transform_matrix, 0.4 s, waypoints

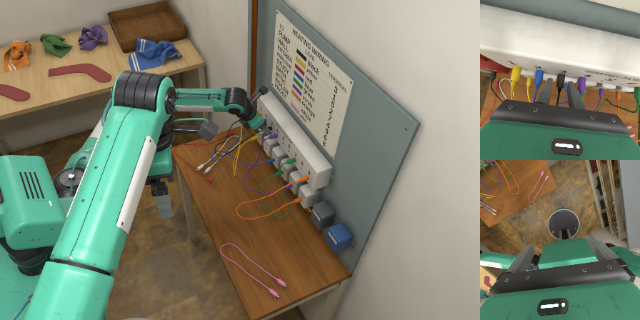R 348 6 1533, 0 0 -100, 0 -100 0, 110. L 672 574 1097, 54 15 -83, 27 -96 0, 31. Base. Camera 417 -467 2110, 10 66 -74, 99 -16 -1
right matrix: 1.000 0.000 -0.003 0.348 0.000 -1.000 -0.001 0.006 -0.003 0.001 -1.000 1.533; gripper: 0.110
left matrix: 0.796 0.267 0.543 0.672 0.220 -0.964 0.151 0.574 0.563 -0.001 -0.826 1.097; gripper: 0.031
base: 0.000 0.000 0.000

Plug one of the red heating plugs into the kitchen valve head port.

right matrix: 1.000 0.000 -0.002 0.348 0.000 -1.000 -0.001 0.006 -0.002 0.001 -1.000 1.533
left matrix: 0.799 0.017 0.600 0.530 0.011 -1.000 0.013 0.569 0.601 -0.004 -0.800 1.136
